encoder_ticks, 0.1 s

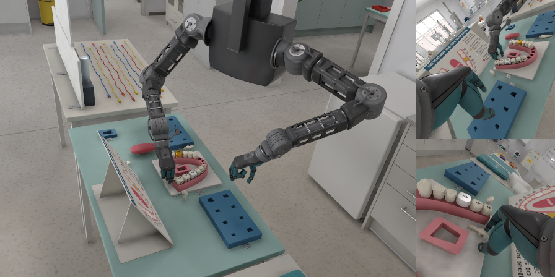R joints 24 30 -56 96 42 -51 -9, 453 -43 30, -2 -3 -100, 54 84 -3, 16, tips 14 25 124, 15 68 125, 7 44 75, -10 41 66. L joints 56 81 -83 120 90 -35 -30, 414 272 174, 1 0 -100, -51 86 -1, 29, tips 15 -16 125, 15 -76 126, 7 -44 75, -10 -40 66. Torso joints 467. Base. Camera 1443 750 1082, -71 -44 -55, -58 81 9
2324,2393,1405,3137,2525,1470,1946,16,14,25,124,15,68,125,7,44,75,-10,41,66,2684,2971,1106,3409,3075,1647,1708,29,15,-16,125,15,-76,126,7,-44,75,-10,-40,66,467,0,0,2048

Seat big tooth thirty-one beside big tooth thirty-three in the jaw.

2313,2397,1409,3150,2508,1469,1966,16,15,25,124,15,69,125,7,43,74,-10,41,66,2684,2971,1105,3409,3075,1647,1708,29,15,-16,125,15,-76,126,7,-44,75,-10,-40,65,467,0,0,2048
